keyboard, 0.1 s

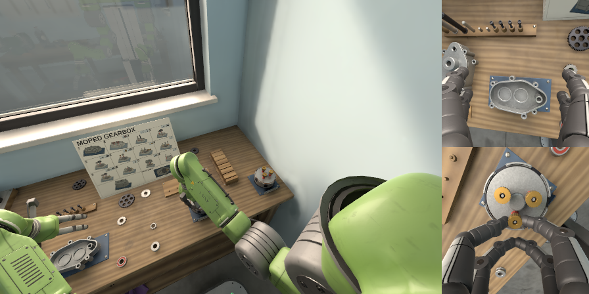R -112 679 329, 0 100 0, 85 0 -52, 12, tips 18 -14 146, 18 14 146, -18 4 145, -18 -5 145. L -554 609 196, -29 91 30, 89 15 43, 126, tips 18 74 147, 18 -74 147, -18 -74 147, -18 74 147. Base. Camera 775, 0 72 70, 100 0 0

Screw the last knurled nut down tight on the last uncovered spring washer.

R> a2 w1 e2 x12
